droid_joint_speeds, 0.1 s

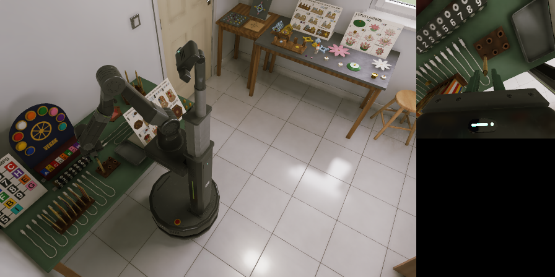R joints -63 37 102 0 42 89, 310 341 175, 0 0 -100, -44 -90 0, 27. Torso joints 506. Base. Camera -686 750 1469, 33 -53 -78, -84 -54 1

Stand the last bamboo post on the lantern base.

[0.01, 0.23, 0.02, 0.00, -0.25, -0.01, 0.76, 0.000, 0.000, 0.000, 0.00]
